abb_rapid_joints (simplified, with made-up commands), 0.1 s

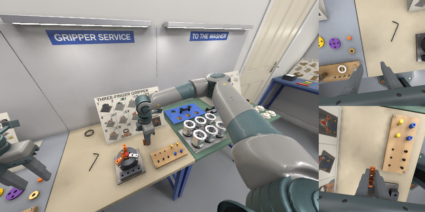R joints 96 35 -103 118 -90 80 -8, 517 -133 72, 1 0 -100, -100 -2 -1, 15. L joints 103 61 -95 130 -81 91 -111, 460 295 161, 0 0 -100, 0 -100 0, 54. Torso joints 665. Base. Camera 136 -36 588, 75 -34 -57, -41 -91 0
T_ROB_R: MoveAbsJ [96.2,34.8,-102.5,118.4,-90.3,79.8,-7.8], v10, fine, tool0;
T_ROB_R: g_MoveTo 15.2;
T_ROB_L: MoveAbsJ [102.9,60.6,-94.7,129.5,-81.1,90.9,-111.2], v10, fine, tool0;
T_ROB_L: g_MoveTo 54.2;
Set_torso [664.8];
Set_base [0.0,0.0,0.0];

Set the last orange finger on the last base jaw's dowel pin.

T_ROB_R: MoveAbsJ [98.8,31.3,-101.2,120.2,-87.2,80.8,8.4], v200, fine, tool0;
T_ROB_R: g_MoveTo 0.0;
T_ROB_L: MoveAbsJ [102.9,60.6,-94.7,129.6,-81.1,90.8,-111.2], v10, fine, tool0;
